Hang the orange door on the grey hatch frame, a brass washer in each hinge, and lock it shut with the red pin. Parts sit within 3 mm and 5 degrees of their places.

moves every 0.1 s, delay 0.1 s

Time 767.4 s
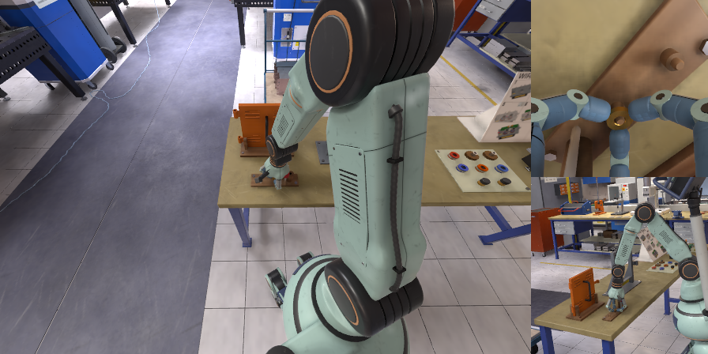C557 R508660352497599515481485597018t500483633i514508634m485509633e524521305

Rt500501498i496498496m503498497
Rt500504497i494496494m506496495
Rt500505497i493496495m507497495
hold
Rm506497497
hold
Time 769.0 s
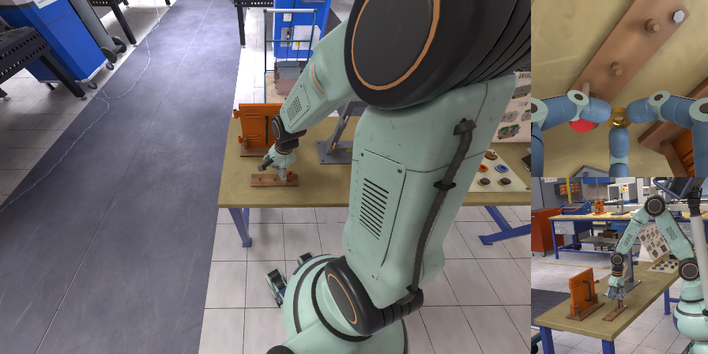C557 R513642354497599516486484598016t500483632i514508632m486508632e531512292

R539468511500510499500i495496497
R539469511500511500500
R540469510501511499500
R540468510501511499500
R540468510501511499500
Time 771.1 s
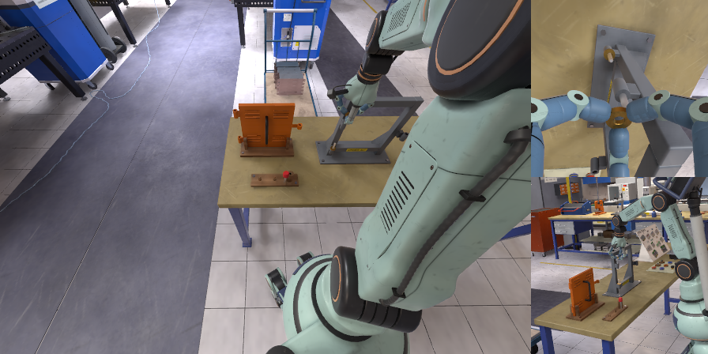C557 R569601377507598517533481593016t500483632i514507632m486508632e544509287

R502508504
R500508501
R500508500
R500509500
R500510500
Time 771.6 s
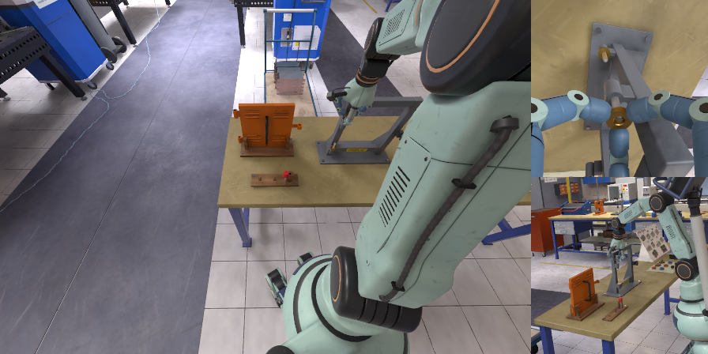C557 R570605380507598518533481593016t500483632i514507632m486508632e545511291

R499511500
R500512500
R500508500
hold
hold
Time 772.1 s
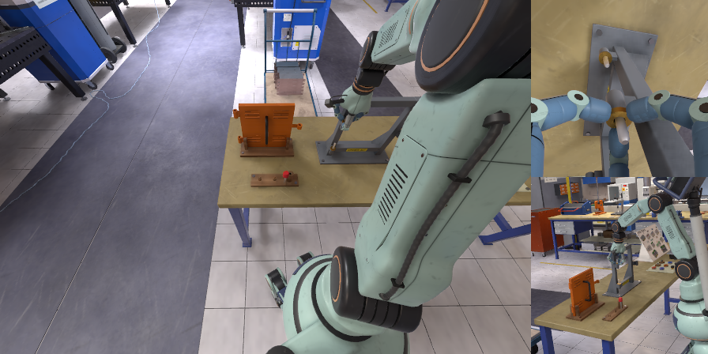C557 R570610380507598517533481593016t500483632i514507632m486508632e545512293

Rt500503498i496498498m504498497
R500501500t500501499i499499499m501499499
Rt500499500i501500500m499501500
R499500500t500496500i503501500m497502501
R498497496t500495501i504502500m495503501
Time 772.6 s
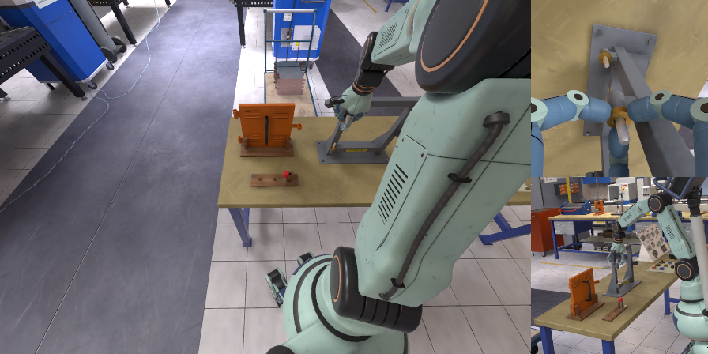C557 R570610380507598518533481593017t500483632i515508633m486508631e545512293

R497493492t500486501i513508500m486508501
R495491487i511507500m488507501
R493492482t500492500m492505500
R489492477
R482491474499499501500m500501500
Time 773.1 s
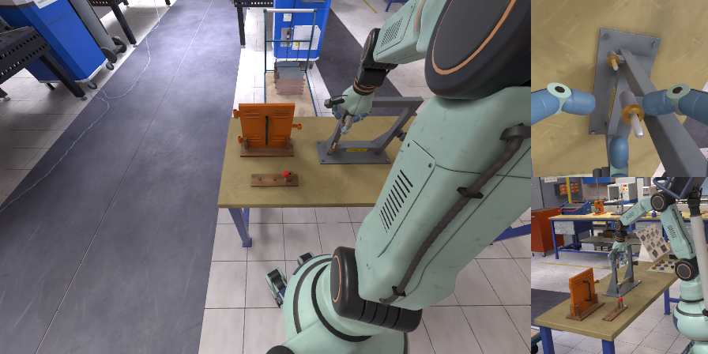C557 R567607374507598518533481592046t500468633i527515632m473515632e544509286

R469490485497496501500
R457490500496494501500
R452492514495493501500
R453494521495493501500
R453495523495493501500
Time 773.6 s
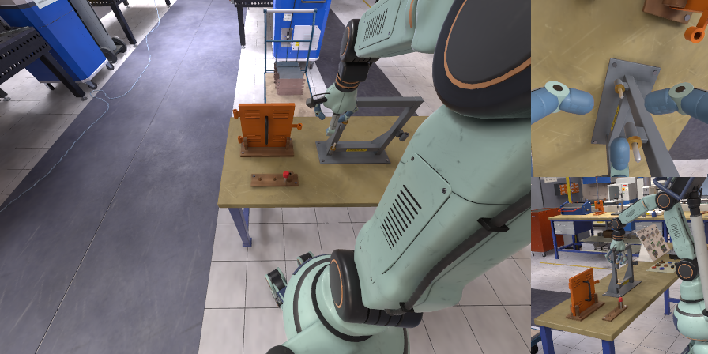C557 R549602370505599513526486596048t500468633i528516632m472516632e540507281

R454495522495493502500
R454494522495493502500
R453494522495492502500
R453494523495492502500
R454495522495493501500
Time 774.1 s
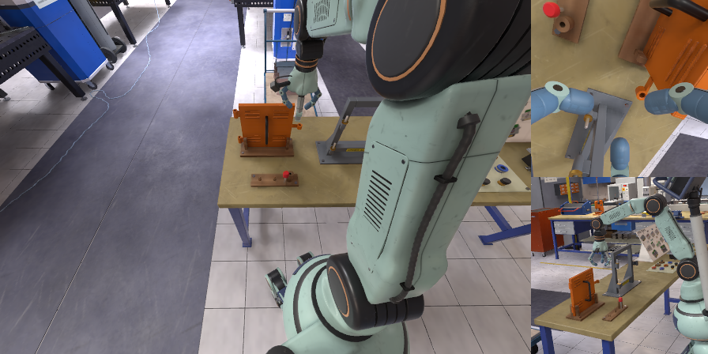C557 R524599382502600504513496599048t500468633i528516632m473516632e535514297

R457496521496494501500
R461497520497494502500
R470503521497495502500
R480509523498497501500
R490511520
